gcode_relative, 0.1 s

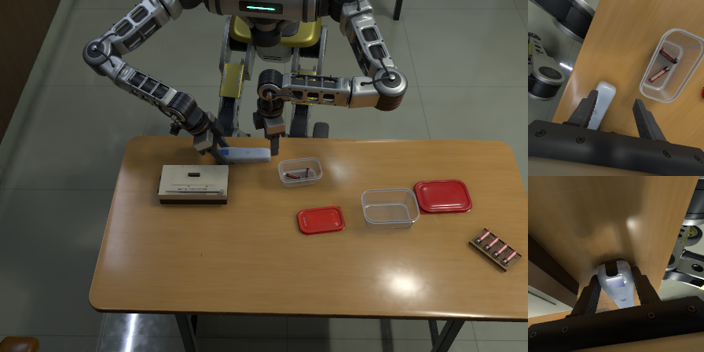R 360 -68 537, -7 47 -88, -99 -15 -1, 48. L 354 65 598, 0 1 -100, 92 40 0, 56. Base. Camera 1411 231 1755, -63 -11 -77, -16 99 -1

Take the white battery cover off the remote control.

T1 G91 G1 X0.0 Y0.0 Z0.0 A0.0 B0.0 C0.0 S38.3
T2 G91 G1 X-2.8 Y-10.4 Z-4.9 A-0.1 B0.0 C-4.3 S56.3
